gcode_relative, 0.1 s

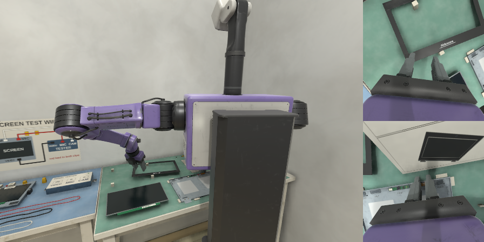R 407 25 27, 40 14 -91, 32 -95 0, 15. L 364 400 75, 39 -16 -91, -37 -93 0, 44. Base. Camera -531 214 538, 98 -6 -21, -6 -100 1

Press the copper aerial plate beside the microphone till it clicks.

T1 G91 G1 X0.0 Y0.0 Z0.0 A0.0 B0.0 C0.0 S0.2
